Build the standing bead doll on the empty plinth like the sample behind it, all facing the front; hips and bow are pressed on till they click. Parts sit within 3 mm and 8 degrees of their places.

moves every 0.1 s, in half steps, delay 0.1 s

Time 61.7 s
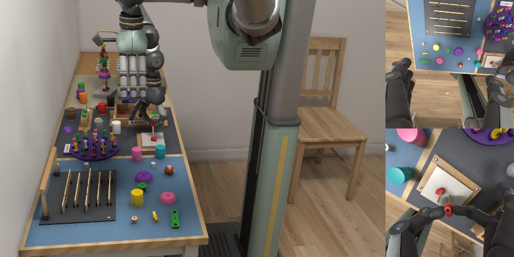C527 R471664581501600494427504568011t500484628i523590638m500512631r477591638e441560643 L465599506500600500485500599126t500576645i523426647m500426647r477426647e520510459

hold
hold
R502514500
R502528500498498502500
R502538500
R502538500t500503499i500498501m500496498r500498501
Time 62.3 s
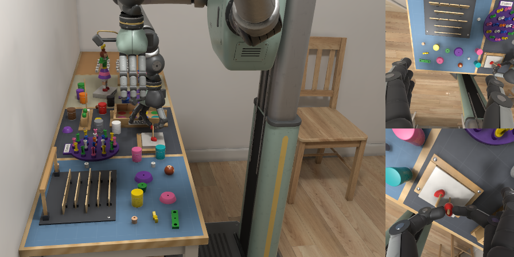C527 R471671580500600494426504567010t500484628i523590638m500512631r477591638e441564642 L465599506500600500485500599126t500576645i523426647m500426647r477426647e520510459

R502530500i500497502r500497502
R502520502m500495498
R502510502r500498502
Rt500502499
Rm500496498r500499500
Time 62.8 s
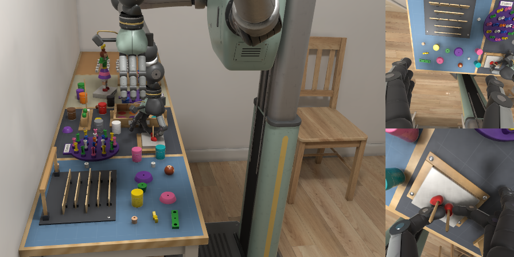C527 R471675580500600494426504567010t500484629i523587640m500512631r477587641e442568642 L465599506500600500485500599126t500576645i523426647m500426647r477426647e520510459

Rr500501499
Rt500501499m500497498
Rt500501500m500499500r500501500
R502500502500502500500t500499500m500501500
Re501496496
R502498500500500500500t500498500m500502500
Rt500497500i500504497m500504500r500504498
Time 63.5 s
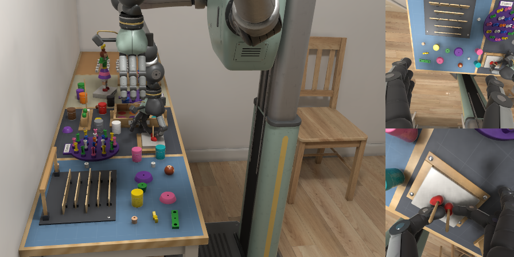C527 R471675580500600494427504568012t500483629i523587640m500512631r477588640e442567641 L465599506500600500485500599126t500576645i523426647m500426647r477426647e520510459

Rt500494500i500509494m500507500r500509494
Rt500491500i500510493m500510500
R501496504t500489500i500509494m500511499
R501480504t500488500i500507495m500512499r500504497
R502460502t500489502i500505496m500511500r500504497
